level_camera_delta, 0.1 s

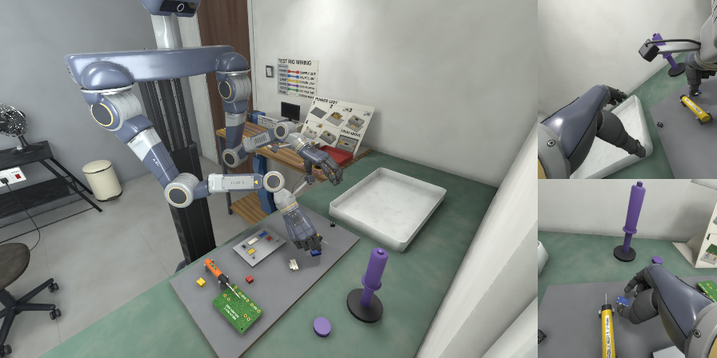R 134 576 550, 42 91 7, 24 -4 -97, 15, tips 15 25 124, 15 68 125, 6 43 75, -10 40 66, -21 39 59. L 179 461 736, 32 91 -26, -61 41 68, 96, tips 15 12 123, 21 -106 124, 4 -106 125, -13 -107 122, -28 -104 102. Base. Camera 631, -1 52 86, 100 2 0

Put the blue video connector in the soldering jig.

R500508500500500500501t500500500i500500500m500500500r500501500l500500500 L500500500m500500500
